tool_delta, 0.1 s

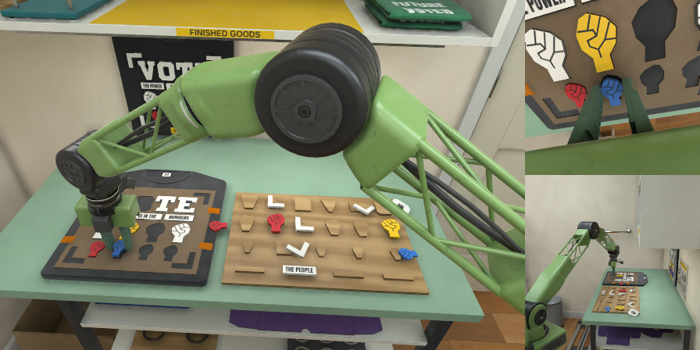R -310 623 538, 0 100 0, 100 0 -1, 29. Base. Camera 648, 1 61 80, 100 -2 0

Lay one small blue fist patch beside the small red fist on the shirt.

R501501504500500500498 B500500500
